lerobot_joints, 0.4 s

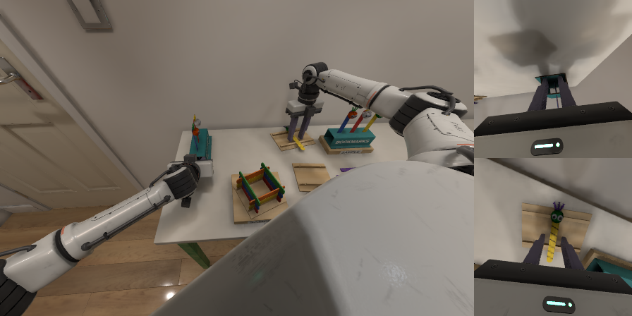R joints 56 74 -56 72 -98 92 15, 423 -569 27, -6 2 -100, -33 -95 0, 42. L joints 63 3 -91 86 14 -58 70, 555 -162 19, 69 -41 -59, 51 86 0, 26. Torso joints 280. Base. Head -35 48. Camera 133 -45 487, 55 -39 -74, -58 -82 0
{"right_j1.pos": 56.0, "right_j2.pos": 73.7, "right_j3.pos": -55.9, "right_j4.pos": 72.4, "right_j5.pos": -97.9, "right_j6.pos": 91.9, "right_j7.pos": 15.0, "right_grip.pos": 33, "left_j1.pos": 63.2, "left_j2.pos": 3.3, "left_j3.pos": -91.0, "left_j4.pos": 85.8, "left_j5.pos": 14.2, "left_j6.pos": -58.0, "left_j7.pos": 69.6, "left_grip.pos": 20, "t1.pos": 279.8, "forward.pos": 0.0, "left.pos": 0.0, "turn_left.pos": 0.0, "pan.pos": -35.3, "tilt.pos": 48.2}

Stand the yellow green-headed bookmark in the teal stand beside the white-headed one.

{"right_j1.pos": 57.1, "right_j2.pos": 73.5, "right_j3.pos": -58.4, "right_j4.pos": 71.5, "right_j5.pos": -97.3, "right_j6.pos": 90.5, "right_j7.pos": 14.6, "right_grip.pos": 2, "left_j1.pos": 62.8, "left_j2.pos": 3.1, "left_j3.pos": -91.5, "left_j4.pos": 84.6, "left_j5.pos": 15.4, "left_j6.pos": -57.7, "left_j7.pos": 69.1, "left_grip.pos": 20, "t1.pos": 279.6, "forward.pos": -0.2, "left.pos": 0.0, "turn_left.pos": 0.0, "pan.pos": -35.3, "tilt.pos": 48.1}
